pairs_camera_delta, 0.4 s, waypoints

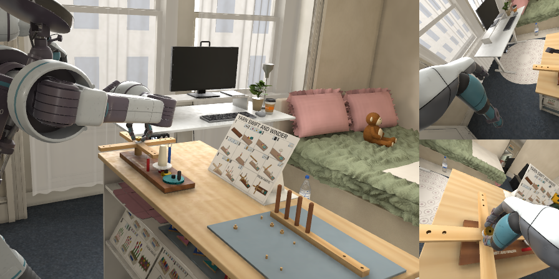R -342 -11 2150, -8 95 30, 99 4 15, 23, tips 21 36 153, 33 79 154, 9 80 154. L -710 -302 2098, -7 95 29, -19 27 -94, 119, tips 21 14 152, 30 -130 154, 6 -130 154. Base. Camera 755, 7 -95 -29

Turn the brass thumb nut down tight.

R: position x=+1 y=-2 z=-1 rotation rx=-0.4 ry=-2.5 rz=-1.8 grip=+3 thumb thumb_x=+0 thumb_y=-1 thumb_z=+0 index index_x=+0 index_y=+1 index_z=+0 middle middle_x=+0 middle_y=+1 middle_z=+0 | L: position x=+0 y=+0 z=+0 rotation rx=+0.0 ry=+0.1 rz=-0.1 | base forward=+0 left=+0 turn_left=+0.0
